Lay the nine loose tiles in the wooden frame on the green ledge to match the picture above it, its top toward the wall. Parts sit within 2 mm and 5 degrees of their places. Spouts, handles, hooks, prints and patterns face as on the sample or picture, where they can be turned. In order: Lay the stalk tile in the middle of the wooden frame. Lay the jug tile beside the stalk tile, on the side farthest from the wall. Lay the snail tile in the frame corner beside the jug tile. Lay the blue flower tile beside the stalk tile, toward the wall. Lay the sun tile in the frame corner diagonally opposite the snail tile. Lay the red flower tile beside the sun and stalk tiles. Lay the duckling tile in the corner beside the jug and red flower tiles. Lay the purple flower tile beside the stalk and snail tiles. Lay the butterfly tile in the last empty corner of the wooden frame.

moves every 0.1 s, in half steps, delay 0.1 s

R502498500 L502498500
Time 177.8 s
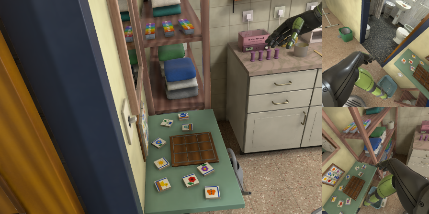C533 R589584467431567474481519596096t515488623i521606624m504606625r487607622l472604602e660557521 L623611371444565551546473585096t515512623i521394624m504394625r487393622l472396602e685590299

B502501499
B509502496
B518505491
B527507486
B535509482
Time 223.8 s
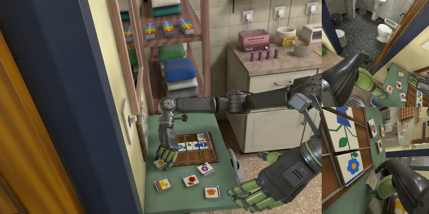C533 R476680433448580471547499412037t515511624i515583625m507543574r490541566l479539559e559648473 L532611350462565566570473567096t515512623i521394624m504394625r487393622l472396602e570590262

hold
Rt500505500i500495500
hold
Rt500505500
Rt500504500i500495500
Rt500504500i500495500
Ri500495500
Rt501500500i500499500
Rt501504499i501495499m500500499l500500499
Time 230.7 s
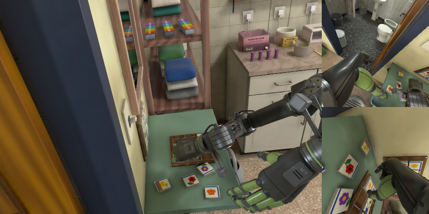C533 R498670422489579560401499483038t515511624i515583625m507544574r490540565l479539560e560663458 L532611350462565566570473567096t515512623i521394624m504394625r487393622l472396602e570590262

R521512426507480501500
R514518451504486500500e495506483
R509520475502492499500
R505516491500496500500
R502510499
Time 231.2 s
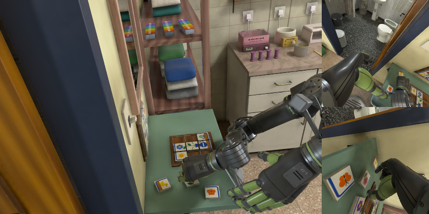C533 R501674407481576562405500470038t515511624i515583625m507544574r490540565l479539560e558666450 L532611350462565566570473567096t515512623i521394624m504394625r487393622l472396602e570590262

hold
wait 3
R503498501
R503498503
hold
hold
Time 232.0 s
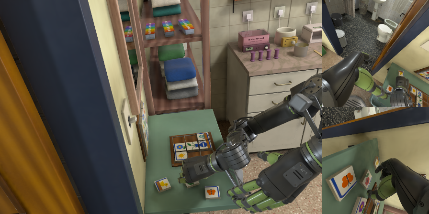C533 R501675407480576561405500469038t515511624i515583625m507544574r490540565l479539560e559666451 L532611350462565566570473567096t515512623i521394624m504394625r487393622l472396602e570590262

hold
R502506499
R501516497
R502518499500502500500
R502516499
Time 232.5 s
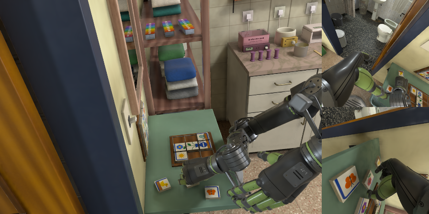C533 R501677407481576561405500470038t515511624i515583625m507544574r490540565l479539560e560667451 L532611350462565566570473567096t515512623i521394624m504394625r487393622l472396602e570590262

R502512499
R502508499
R503504501
hold
hold
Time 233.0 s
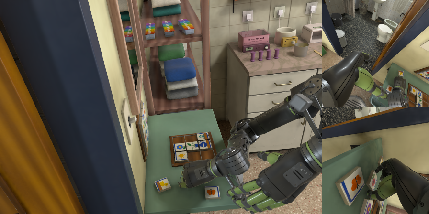C533 R502680407481576562405500470038t514511624i515583625m507544574r490540565l479539560e561668451 L532611350462565566570473567096t515512623i521394624m504394625r487393622l472396602e570590262

Rt500505500i500494500
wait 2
Rt501504500i501495500
Ri501495500
Rt501503500i500495500
Rt500501500i500498500
Rt501506499i501495499m500500499r500500499l500500499
Rt501510499i501491499m500500497r500500497l501500497
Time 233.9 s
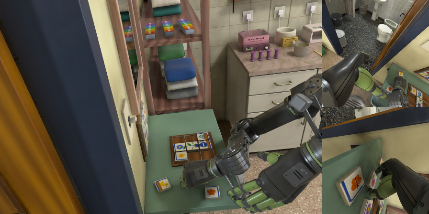C533 R502680407481576562405500470029t514516624i515576625m507544574r490540565l479539560e561668451 L532611350462565566570473567096t515512623i521394624m504394625r487393622l472396602e570590262

hold
Rt501510499i501489499m500500497r500500497
R502492499t501511499m500500497r500500497l501500497
R500486500m500500497
R501476502m500500497r500500497
R503472501501496502500m500500497r499500497l500500498
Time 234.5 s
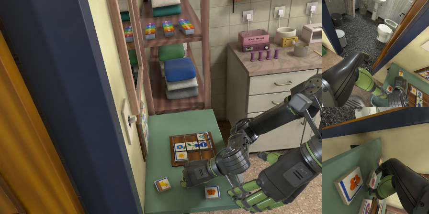C533 R501679407481576562405500470027t515518624i515575626m507544569r491540561l480539555e560668451 L532611350462565566570473567096t515512623i521394624m504394625r487393622l472396602e570590262

R504472500501486502500
R505478502500476500500m500500497r500501498l500501498
R504486505500464500500
R504494505500454500500
R507498506500446500500m500501498r499501499l500501499
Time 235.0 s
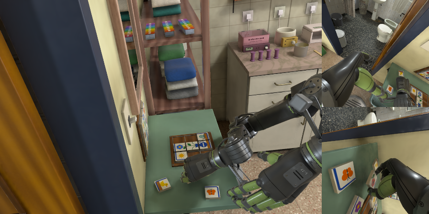C533 R502673407469576557412499453027t515518625i515575626m507544565r491540557l479540553e561665457 L532611350462565566570473567096t515512623i521394624m504394625r487393622l472396602e570590262

R507498506500442500500
R507498506500442500500
R505498507499442498500t500510498r500502499l500501499
R505498507499442498500
R505500507499442498500
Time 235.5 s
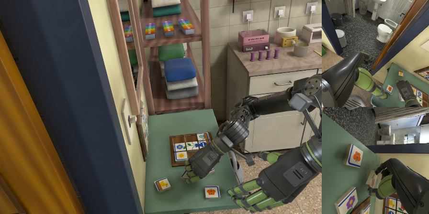C533 R502673408444576534448500415028t515518625i515575626m507545563r490541556l478541552e571656478 L532611350462565566570473567096t515512623i521394624m504394625r487393622l472396602e570590262

R503500507499442498500
R501500508498442501500
R501498508498440501500
R499498509499442498500
R499500507499448498500
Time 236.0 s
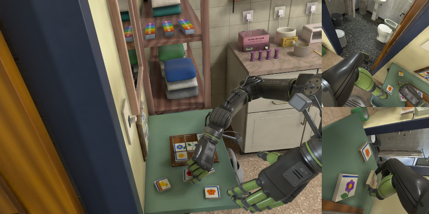C533 R502673408434575499501499400028t515518624i515575626m507545563r490543556l478542551e578639492 L532611350462565566570473567096t515512623i521394624m504394625r487393622l472396602e570590262

R500504504498452501500
R501508502498464501500
R502512499500476500500
R504512498
R504508498
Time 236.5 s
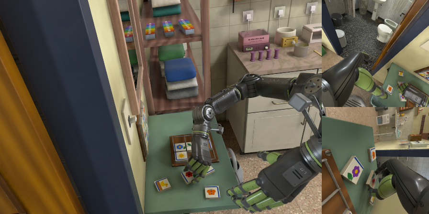C533 R501675409439575475537499407028t515518624i515575626m507545563r490543556l478542551e576639491 L532611350462565566570473567096t515512623i521394624m504394625r487393622l472396602e570590262

R504504498500500500500
hold
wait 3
R501496497
hold
R501496497
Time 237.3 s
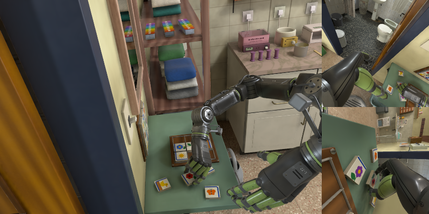C533 R501676409439575474538499408028t515518624i515575626m507545563r490543556l478542551e576639491 L532611350462565566570473567096t515512623i521394624m504394625r487393622l472396602e570590262

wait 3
R504502498
R505508496
R505510496
R503508497
R502506499
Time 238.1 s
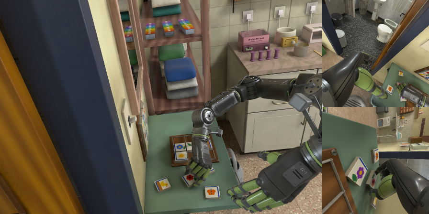C533 R501678408439575474538499408028t515518624i515575626m507545563r490543556l478542551e576640490 L532611350462565566570473567096t515512623i521394624m504394625r487393622l472396602e570590262

R502504499
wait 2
Rt500505499i501495499
Rt501500500i501500500
Rt500498500i500502500
Rt500496500i500504500
Rt500494500i500508500m500499503r500499502l500499501
Rt500494500i500508500m500499507r500497503l501497503
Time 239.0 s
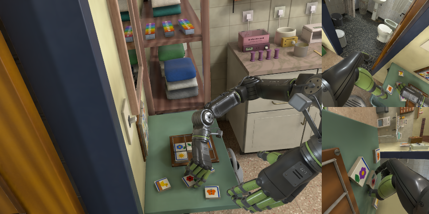C533 R501679409439575474538499408031t515515624i515577625m507545563r490543556l478542551e576641490 L532611350462565566570473567096t515512623i521394624m504394625r487393622l472396602e570590262

Rt500496500i500507500m500498507r500498506l500498505
Rm500499507r500499504l500499503
R502494499t501500500m500500505r500500503l500500502
R502488499r500500502l501500502
R502480499t500504500i500499500r500500505l501500504
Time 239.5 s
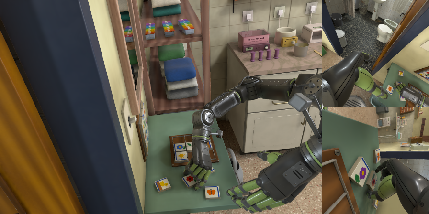C533 R501679409439575474538499408040t515510624i515586625m507543572r490540561l478539555e576640490 L532611350462565566570473567096t515512623i521394624m504394625r487393622l472396602e570590262

R502472499t500508500i500493500m500500499r500500503l501500502
R501470497500508500500t500502500i500498500m500500501r500500503l500500502
R503474497502520499500t501505500i501494500m500500499r500500499l500501500
R504484494501534497500t500496500i500501500m500500501r500500501l500500501
R501492493501548497500
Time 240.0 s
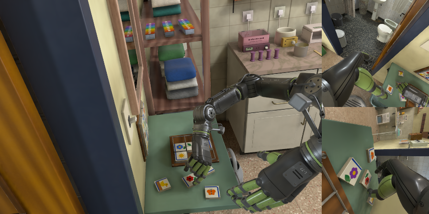C533 R501673409438575478532499405033t515515624i515582625m507543574r490540566l479539559e576638491 L532611350462565566570473567096t515512623i521394624m504394625r487393622l472396602e570590262

R501494493501556497500
R502494490499558498500
R501496491499560498500
R497496493499562498500
R497494493497564499500
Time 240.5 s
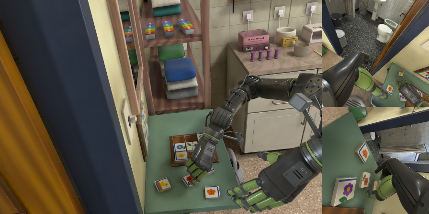C533 R502672408438578510483499402037t515511624i515582625m507543574r490540566l479539559e575641489 L532611350462565566570473567096t515512623i521394624m504394625r487393622l472396602e570590262

R497494493497566499500
R498496494499564498500
R496496495499564498500
R496498495499560498500
R498500494499556498500
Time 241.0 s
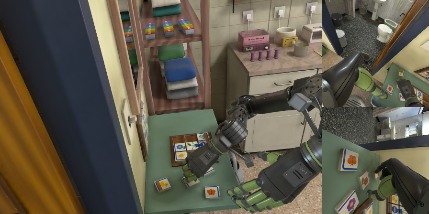C533 R501672407457580541430498429037t515511624i515582625m507543574r490540566l479539559e565655473 L532611350462565566570473567096t515512623i521394624m504394625r487393622l472396602e570590262

R498504496499546498500
R499506498499532498500
R500506500500518500500
R501506502
R503504501
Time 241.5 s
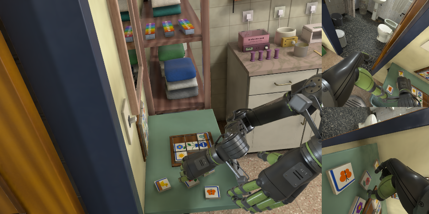C533 R501674407476582552409499459037t515511624i515582625m507543574r490540566l479539559e559661459 L532611350462565566570473567096t515512623i521394624m504394625r487393622l472396602e570590262

hold
hold
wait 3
R501498502
hold
hold
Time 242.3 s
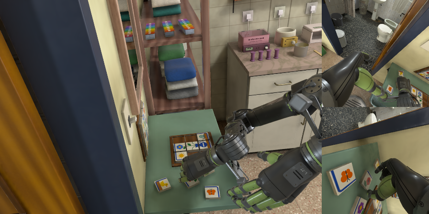C533 R501675407476582552409499459037t515511624i515582625m507543574r490540566l479539559e559661459 L532611350462565566570473567096t515512623i521394624m504394625r487393622l472396602e570590262

hold
R504508498
R504516498499502498500
R504518498
R502516499
R502514499
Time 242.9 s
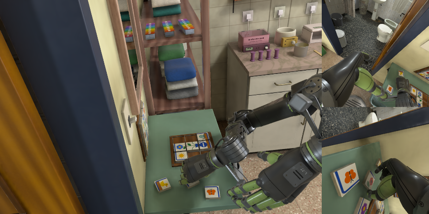C533 R502678407477582552408500460037t515511624i515582625m507543574r490540566l479539559e560663459 L532611350462565566570473567096t515512623i521394624m504394625r487393622l472396602e570590262

R502508499
R502502499
hold
hold
Rt500506500i500495500
hold
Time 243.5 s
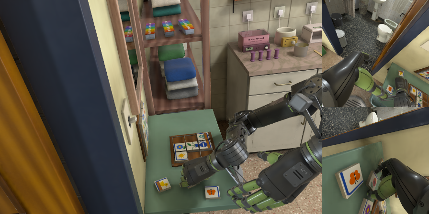C533 R502680407477582552408500460037t515511624i515582625m507543574r490540566l479539559e561663459 L532611350462565566570473567096t515512623i521394624m504394625r487393622l472396602e570590262

hold
Rt501504500i501495500
Rt501503500i501495500
Rt501503500i501495500
R503500501t500502500i500497500
Rt501507499i501493499m500500498r500500498l500500499
Rt501510499i501490499m500500497r500500497l501500497
Rm500500497
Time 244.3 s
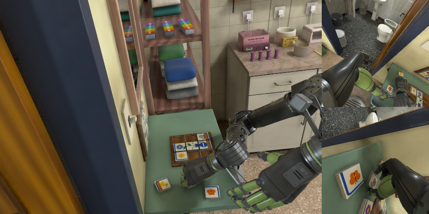C533 R502680407477582552408500460028t515517624i515576625m507543573r490540565l479539559e561663459 L532611350462565566570473567096t515512623i521394624m504394625r487393622l472396602e570590262

R501494502t501511498i501489498m500500497r500500497
R501486502t501511499i501488498m500500497r500500497l501500497
R501472502m500500497
R503460501500498500500m500500497r500500497
R506460504501492502500m500500497r500500497l500500498e488480512
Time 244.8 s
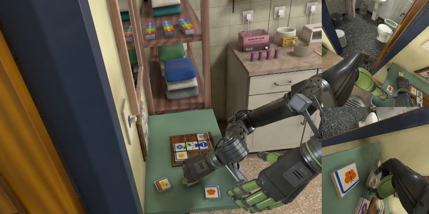C533 R502676407477582552408500460027t515518625i514575625m507544568r491540561l480539555e560662459 L532611350462565566570473567096t515512623i521394624m504394625r487393622l472396602e570590262

R507464512501484502500
R510476524499472503500m500500497r499501498l500501498
R511486537497458503500
R516496543497450503500
R517498545495448504500m500501498r500501499l500501499
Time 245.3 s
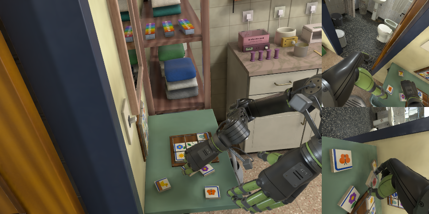C533 R503670413462581544422497437027t515518625i514575625m507544564r490540558l479540552e564656471 L532611350462565566570473567096t515512623i521394624m504394625r487393622l472396602e570591262

R517498547495444504500
R517500547494444502500
R514500544494448500500t500511498m500501500r500501499l500501499
R511498537494454500500
R510498535494458500500
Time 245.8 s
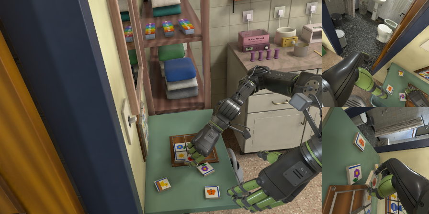C533 R506669424443581516462491408028t515518625i514575625m507545563r490542557l478541551e587633497 L532611350462565566570473567096t515512623i521394624m504394625r487393622l472396602e570591262

R509500531494462500500r499501499
R507500527494468502500
R507502523496470502500
R508506518497474499500
R505508513496478500500
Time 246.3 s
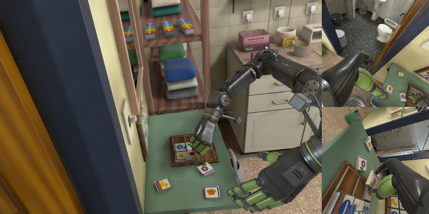C533 R507670432440580494493487401028t515518624i514575625m507545563r490543556l478542551e595617502 L532611350462565566570473567096t515512623i521394624m504394625r487393622l472396602e570591262

R505510507496486502500
R504508500
R504504498
hold
hold
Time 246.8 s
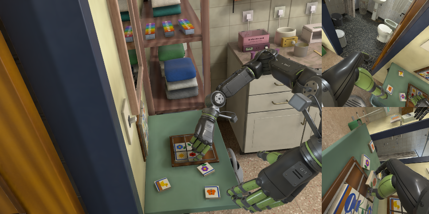C533 R508673434441580488500486401028t515518624i514575625m507545563r490543556l478542551e595617502 L532611350462565566570473567096t515512623i521394624m504394625r487393622l472396602e570591262

hold
hold
hold
R502496495
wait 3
R502504499
R504510498
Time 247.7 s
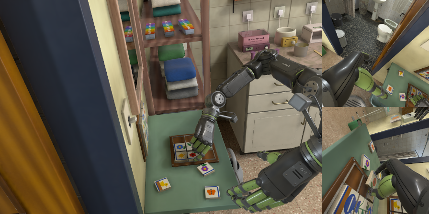C533 R508673433441580488500486401028t515518624i514575625m507545563r490543556l478542551e595618502 L532611350462566566570473567096t515512623i521394624m504394625r487393622l472396602e570591262

R504512498502500499500
R503510497
R503506497
R502504499
R502502499
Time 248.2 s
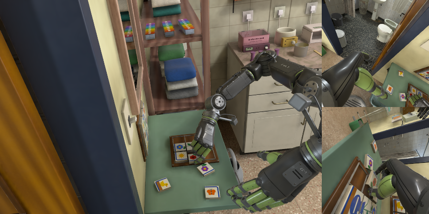C533 R508676433441580489500486401028t515518624i514575625m507545563r490543556l478542551e594619502 L532611350462566566570473567096t515512623i521394624m504394625r487393622l472396602e570591262

hold
hold
hold
Rt501505499i501494499
Rt501500500i500499500
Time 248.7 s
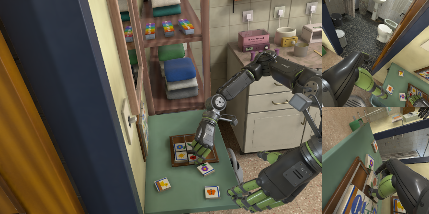C533 R508676433441580489500487401027t513518624i514575625m507545563r490543556l478542551e594619502 L532611350462565566570473567096t515512623i521394624m504394625r487393622l472396602e570591262

Rt500498500i500502500
Rt500496500i500504500
Rt500495500
hold
Ri500501500
Rt501497500
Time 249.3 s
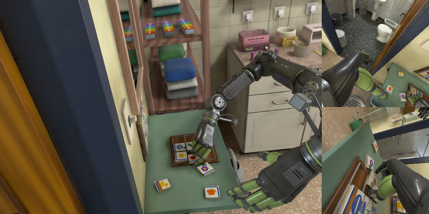C533 R508676433441580489500487401033t512514624i515580625m507545563r490543556l478542551e594619502 L532611350462565566570473567096t515512623i521394624m504394625r487393622l472396602e570591262

R503496497509498501500
R502492495524498501500t502497501
R500488494535500501500t501499501m500499503r500499502l500499501
R500488496538502502500t501501500m500499506r500498506l501498505
R500488500533502501500t501502500r500499505l500499504
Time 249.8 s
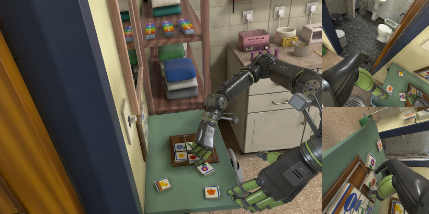C533 R508675433441581503501505400036t514511625i515580625m507545564r490542557l478541551e592622501 L532611350462566566570473567096t515512623i521394624m504394625r487393622l472396602e570591262

R499492509520502501500m500500506r500499503l501498504
R500496515m500500505r500500502l500499504
R502500521m500499505l501499504
R502500521r500500502
R501500517r500500502
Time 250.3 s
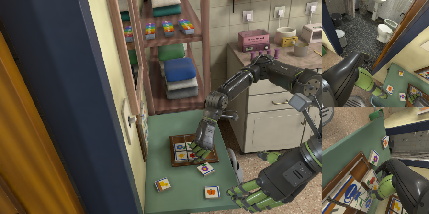C533 R508675437441579514500517402034t514513624i515580625m507544573r490541562l478539558e591623501 L532611350462565566570473567096t515512623i521394624m504394625r487393622l472396602e570591262

R500498511r500500502l500500501
R502498506r500500502
Ri501498500r500500502
hold
hold
R502492499t501498500i501499500
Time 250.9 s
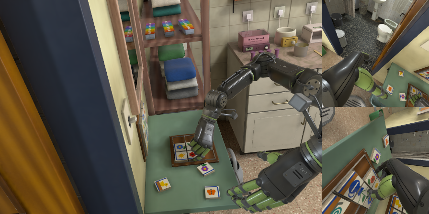C533 R508675439441579513500517401035t514513624i515583625m507543574r490541566l478539559e592620501 L532611350462565566570473567096t515512623i521394624m504394625r487393622l472396602e570591262

R502486499
R501476497
R498472494498504501500t500499500
R490474487498514501500
R480480473498524501500i500501500
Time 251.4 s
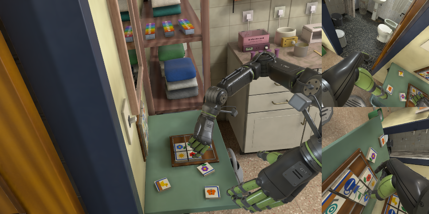C533 R507670439441580515498516401036t515511625i516582625m507543574r490541566l478539559e592620501 L532611350462566566570473567096t515512623i521394624m504394625r487393622l472396602e570591262

R468486459496536502500e451550477
R457494449494548502500i499501500
R450496441493556503500
R447496440492558506500
R447496440492558508500
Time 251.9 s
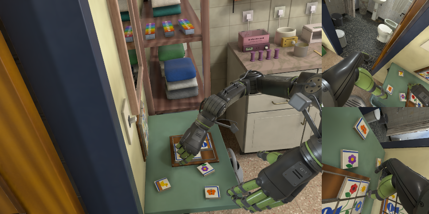C533 R496668427451581532459511410037t515511625i515583625m507543574r490541566l478539559e577635493 L532611350462566565570473567096t515512623i521394624m504394625r487393622l472396602e570591262

R446496438492560508500
R447496440494560507500
R450498441495558509500
R453504444497552508500
R459510452498546505500
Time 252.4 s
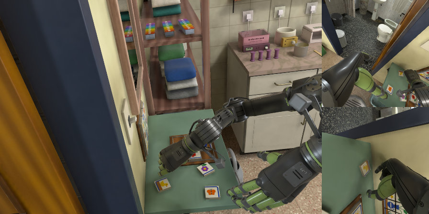C533 R482669411470582549417502445037t515511625i515583625m507543574r490541566l478539559e555651466 L532611350462565566570473567096t515512623i521394624m504394625r487393622l472396602e570590263

R470516465498534505500
R483522479500522504500
R492522492
R499516498501502502500
hold
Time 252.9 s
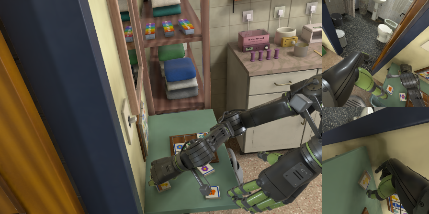C533 R476674405480582554406500466037t515511625i515583625m507543574r490541566l478539559e548654449 L532611350462565566570473567096t515512623i521394624m504394625r487393622l472396602e570590262

hold
hold
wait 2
R502498504
hold
hold
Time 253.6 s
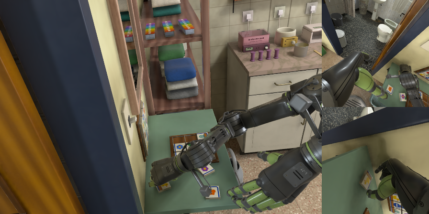C533 R476675405479581554406499465037t515511625i515583625m507543574r490541566l478539559e548655449 L532611350462565566570473567096t515512623i521394624m504394625r487393622l472396602e570590262

hold
R504508498
R504516498497500499500
R504518498
R503514501
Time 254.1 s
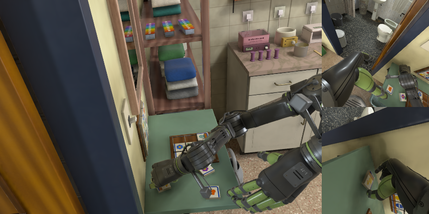C533 R476677405480582553406500465037t515511625i515583625m507543574r490541566l478539559e549656449 L532611350462565566570473567096t515512623i521394624m504394625r487393622l472396602e570590262

R503512501
R503510501
R502504499
hold
hold
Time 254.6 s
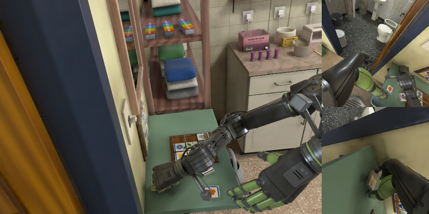C533 R476680405480582553406500465037t514511624i515583625m507543574r490541566l478539559e550657449 L532611350462565566570473567096t515512623i521394624m504394625r487393622l472396602e570590262

Rt501505500i501495500
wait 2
Rt501504500i500495500
Ri500495500
Rt501504500i500495500
Rt501500500i500499500
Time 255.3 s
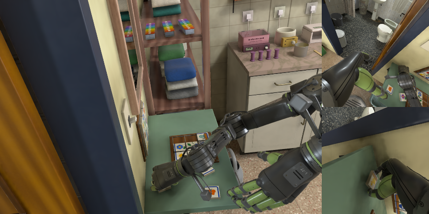C533 R476680404480582553406500465029t514516625i515577625m507543574r490541566l478539559e550657449 L532611350462565566570473567096t515512623i521394624m504394625r487393622l472396602e570590262

Rt501504499i501496499
Rt501508499i501492499m500500497r500500497l501501498
Rt501510499i501490499
R503498501t501510499i501490499m500500497r500500497l501501497
R503488501t501511499i501489499m500500497r500500497
R503476501i501489498m500500497l500500498e492486501
R503462501m500500497r500500497l500500498e488480503
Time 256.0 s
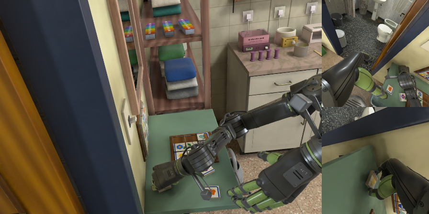C533 R476679405480582553406500465027t515517624i515575626m507543570r490541562l479540556e550657449 L532611350462565566570473567096t515512623i521394624m504394625r487393622l472396602e570590262

R505454502500496500500m500500497l500500498
R511456506500486500500m500500497r500501497l500501498
R521466513501476502500
R530480520499460503500m500500497r500501497l500501498
R539492525498448501500
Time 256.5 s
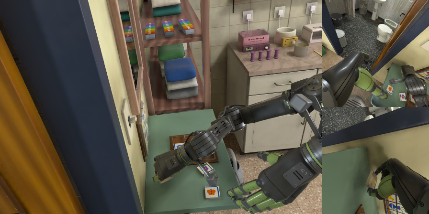C533 R479669406471582550412499452027t515517624i515574625m507543565r490541558l478541553e550652455 L532611350462565566570473567096t515512623i521394624m504394625r487393622l472396602e570590262

R543498530498440501500
R545500531498436501500m500501499r500501499l500501499
R545500531496436502500
R545500531496436500500
R545502531497434499500
